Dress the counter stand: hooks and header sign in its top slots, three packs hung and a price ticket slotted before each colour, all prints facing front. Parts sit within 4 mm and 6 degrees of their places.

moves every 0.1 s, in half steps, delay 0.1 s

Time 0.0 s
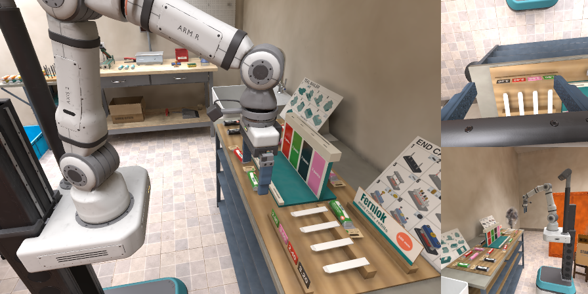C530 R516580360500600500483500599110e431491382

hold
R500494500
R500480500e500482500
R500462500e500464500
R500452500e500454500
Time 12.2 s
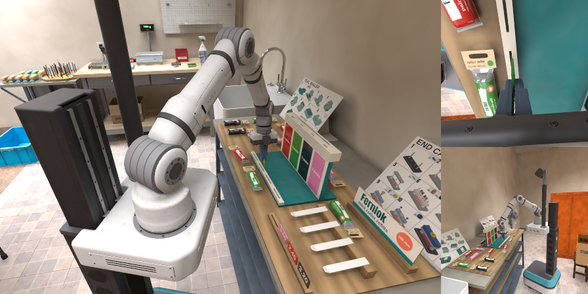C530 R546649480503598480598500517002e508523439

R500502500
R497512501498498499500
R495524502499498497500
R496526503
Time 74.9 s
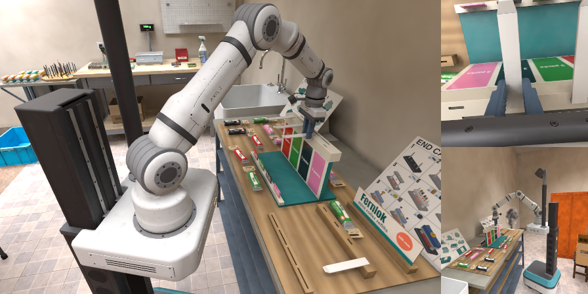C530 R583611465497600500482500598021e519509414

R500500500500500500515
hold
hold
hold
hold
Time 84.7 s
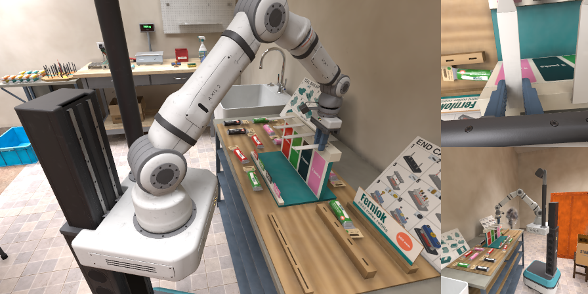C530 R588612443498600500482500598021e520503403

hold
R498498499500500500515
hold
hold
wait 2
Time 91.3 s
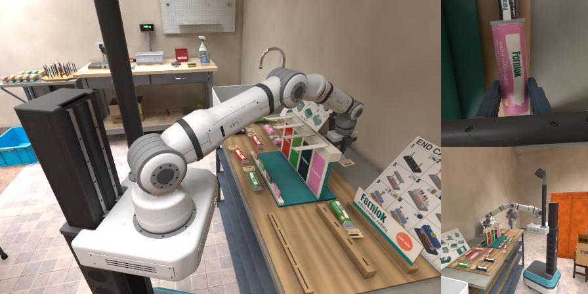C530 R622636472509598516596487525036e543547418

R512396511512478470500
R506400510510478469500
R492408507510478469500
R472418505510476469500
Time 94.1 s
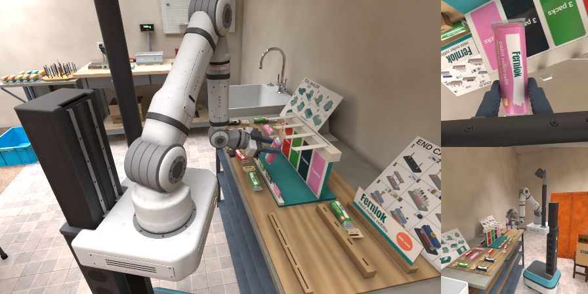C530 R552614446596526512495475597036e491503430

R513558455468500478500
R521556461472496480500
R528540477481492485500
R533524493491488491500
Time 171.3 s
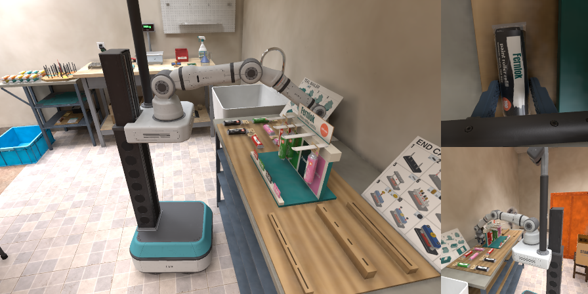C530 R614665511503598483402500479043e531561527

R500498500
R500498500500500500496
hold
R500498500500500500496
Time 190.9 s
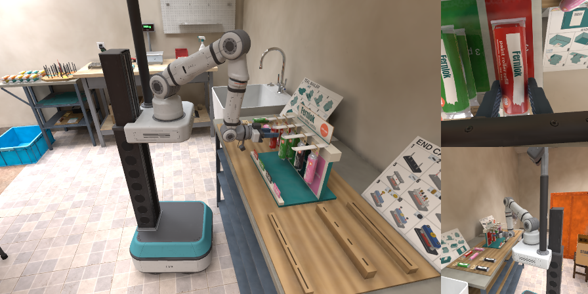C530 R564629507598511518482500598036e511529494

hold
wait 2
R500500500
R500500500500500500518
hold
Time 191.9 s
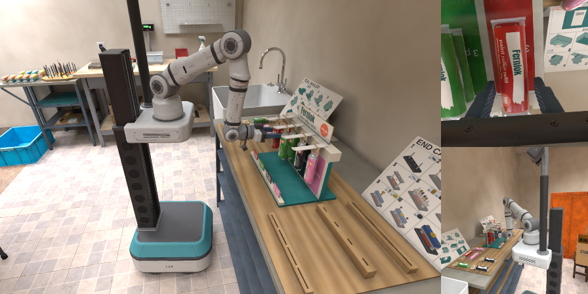C530 R566629507598511518482500598054e512529496

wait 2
R477498497
R450498491
R421496487499500502500
R407498491497498505497
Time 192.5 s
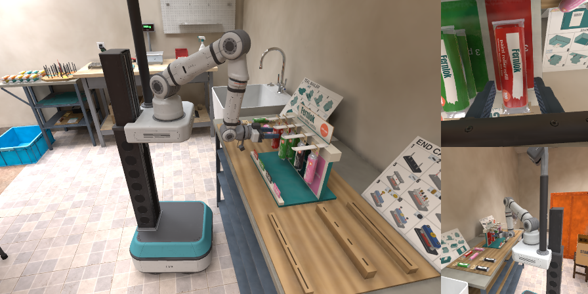C530 R561629506598511518482500598054e510529493

R427502513494492515500
R460508537488488526500
R488510552483484532500
R499512556481484531500
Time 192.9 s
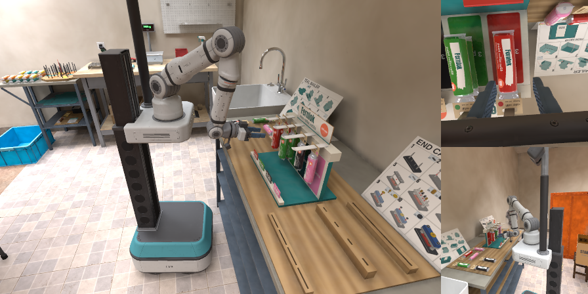C530 R547629509595522521478502597051e504524488

R504512556481484531500
R504512559481484531500
R505510562479484530500
R504510559478484529500
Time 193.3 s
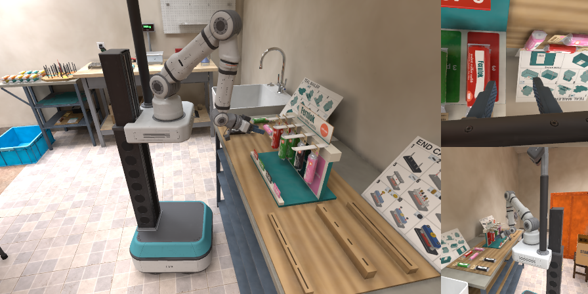C530 R547632521585546527465509593051e502512503

R506512560478484529500
R505512562478486529500
R507510563478486529500
R510510562476488528500
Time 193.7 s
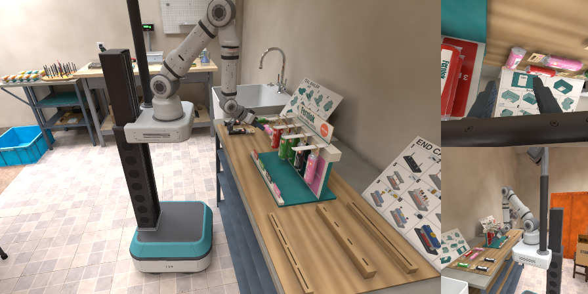C530 R548634534570566527452515587051e498502520

R515512556476490528500
R523512551477494531500
R533510540477500531500
R540510531477506531500
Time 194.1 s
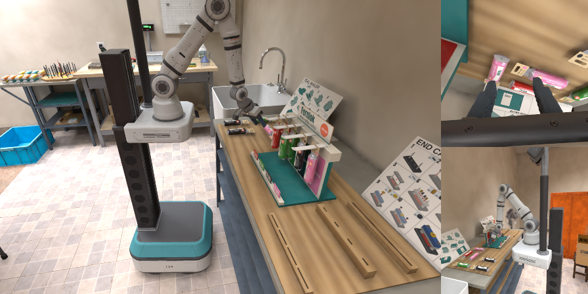C530 R552637546552583519443518580051e495498535

R549510519479512530500
R556510510483516532500
R562508499486520531500
R565508494487522529500
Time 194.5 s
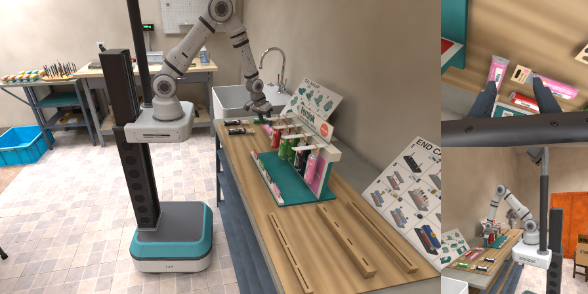C530 R562639551533594503445517582051e498502543

R566506492491524529500
R566506492494526528500
R567506493496526528500
R567506493498524529500
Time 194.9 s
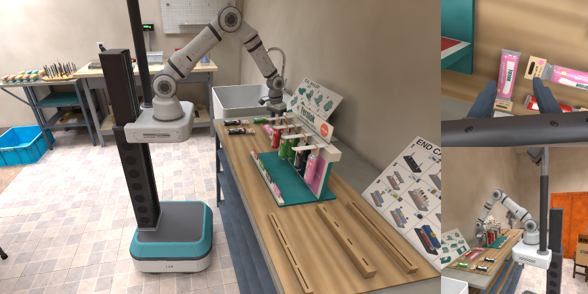C530 R576640549511599492457512589051e508512545

R569508494503524529500
R566510495505524525500
R551518498506518519500
R535524498504512514500
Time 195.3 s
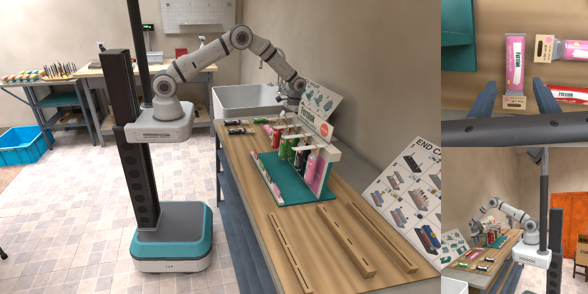C530 R590642548489599493472503596051e520530544

R517518498
hold
hold
hold
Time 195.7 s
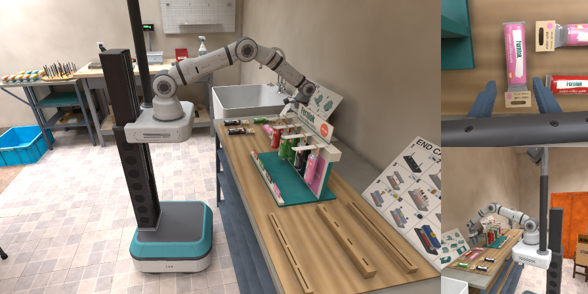C530 R595646548483598496477500597051e525540543

R495522502500502500500
R486546501500504500500
R479566500500504500500
R482570499501504498496
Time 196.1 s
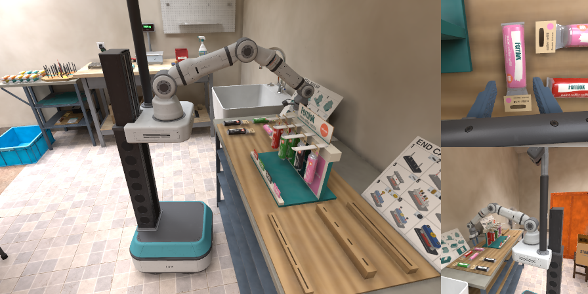C530 R594650548483598496478500598051e526542543

R485566499
R489552499
R494530499
R498512499500500500496
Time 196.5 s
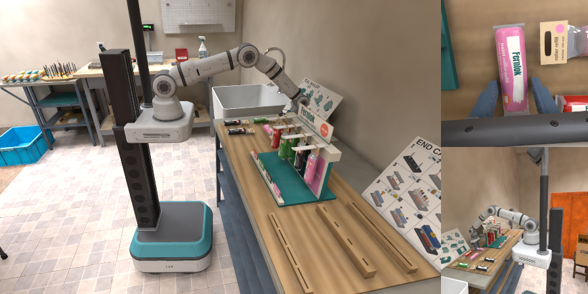C530 R590664548483599497480500598047e528547543

hold
R500498500500500500496
hold
R500498500500500500496
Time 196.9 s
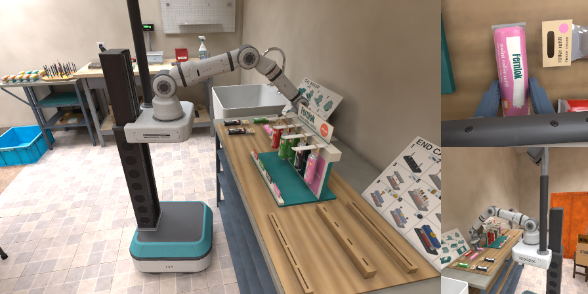C530 R590665548483599497480500598039e528548543

R500500500
R500500500500500500496
hold
R500500500500500500496
R500496500
R498476499
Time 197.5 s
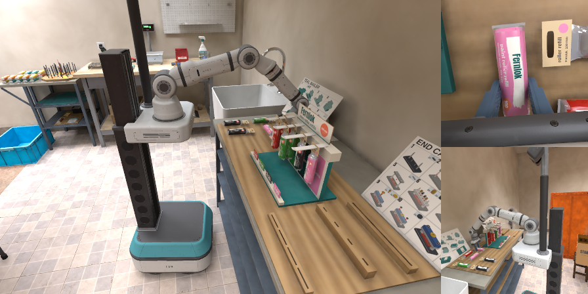C530 R590665548483598497480500598036e528549543

R498448499
R495422497498500499500
R489406494
R482398491496498498500
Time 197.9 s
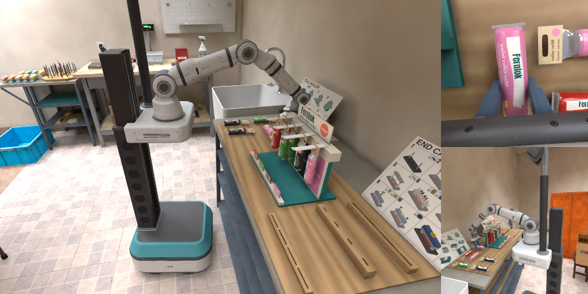C530 R590656548484599496480500598036e526541543

R478394486495496497500
R475392482494496494500
R474390481493496492500
R472390480492498489500
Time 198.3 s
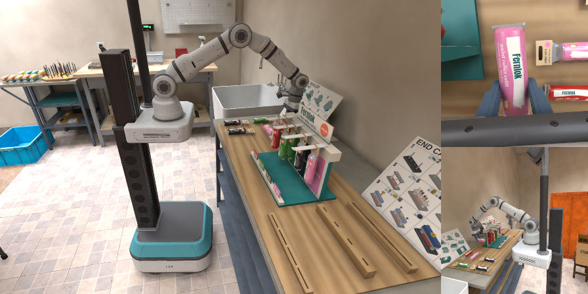C530 R586634545487599493478504597036e517523542

R470390479492498489500
R471392478493498487500
R470396472492496485500
R467408455489496478500
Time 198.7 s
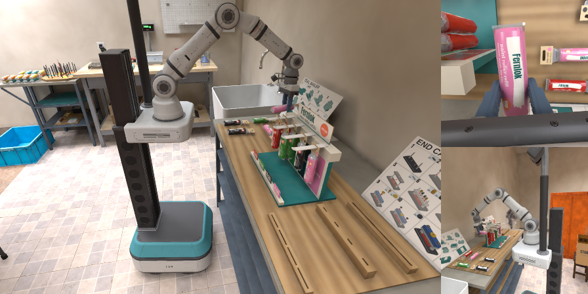C530 R580611541496599488477511597036e502505541

R465424438487494470500
R465448422487494466500
R465470413489492465500
R466488407492492464500
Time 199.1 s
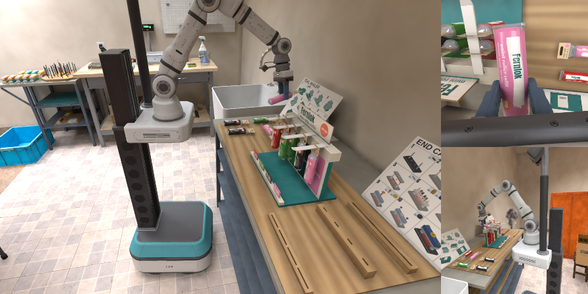C530 R573594528516596479477524594036e483490537

R465496401493492462500
R463498400496492461500
R461498399500492462500
R461498399504494463500
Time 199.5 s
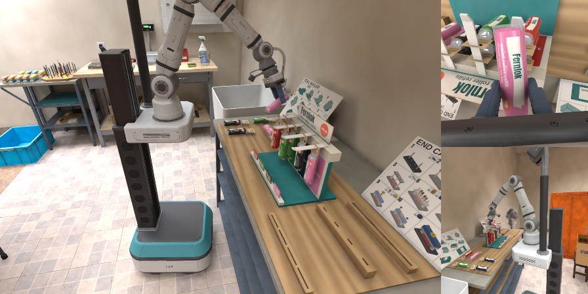C530 R565593508543587477479535591036e468483530

R462498398508496464500
R462498398510496465500
R464498399514496466500
R467508401517496468500
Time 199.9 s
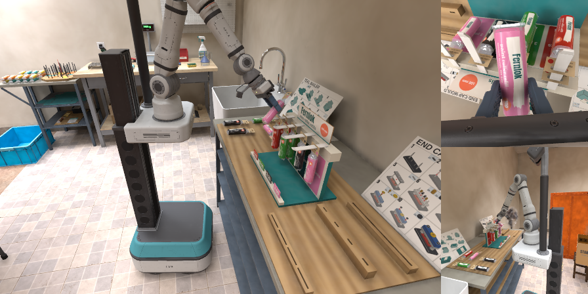C530 R557593487566574483485535593036e460481522

R472520401522496468500
R483538405523496469500
R491552411527496471500
R500566420526496473500
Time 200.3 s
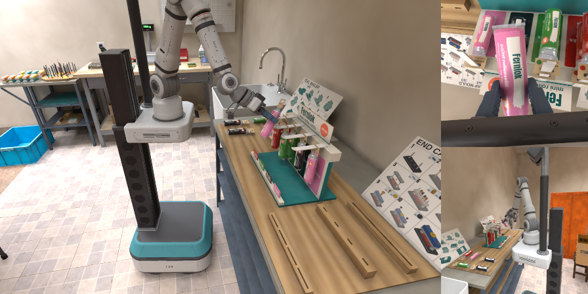C530 R550597466581558495489524597036e464486505

R507574424526496473500
R511578429524494472500
R513576430521492470500
R516574432517492468500
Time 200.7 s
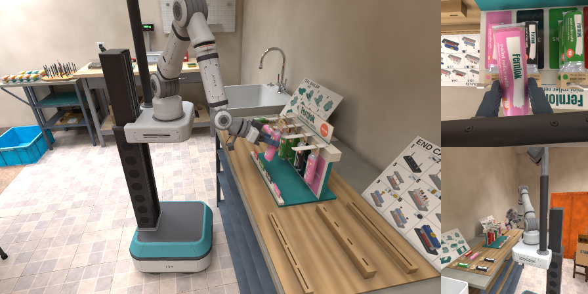C530 R551613450591541508488507599036e474505478

R522570439514492469500
R530552462510494478500
R538530484505498487500
R528510499501500494500
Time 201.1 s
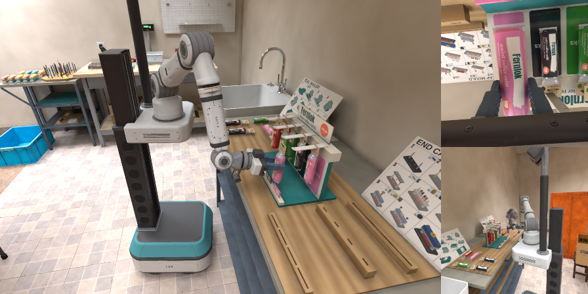C530 R555627437596520517482500598036e479529459

hold
R501498498
hold
R502500501
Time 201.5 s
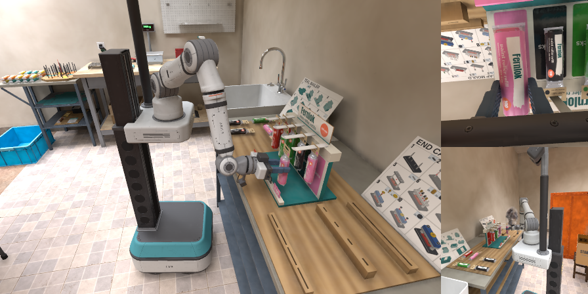C530 R559628437597517518482500598036e482533459

R508502502
R514502503
R520502504
R525502504
